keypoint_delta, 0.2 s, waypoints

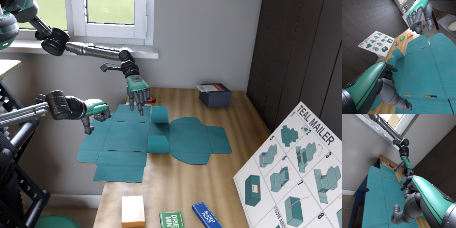R -219 495 936, 19 92 35, 42 -40 81, 27, tips 16 18 107, 16 76 107, 6 43 74, -10 40 66, -22 39 60. L -107 517 1108, 12 97 -19, -43 23 87, 67, tips 17 8 124, 15 -103 124, 6 -44 74, -10 -40 66, -21 -39 60. Base. Camera 1419, 2 43 90, 100 -5 0

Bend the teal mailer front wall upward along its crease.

R475509488513496519516482520t500500500i500500500m501499500r500500500l500500500 L506507483495500515492506501t498504499i500498500m500500500r500500500l500500499 B500500500
